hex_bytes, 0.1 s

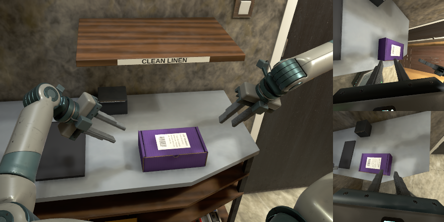R 240 628 826, -41 86 31, 91 38 17, 40. L -116 647 761, 65 67 35, 59 -74 32, 40. Base. Camera 827, 4 59 81, 100 -6 0

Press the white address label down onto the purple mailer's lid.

8037F9809800800800B0E8087F6800800800800AFF800800800
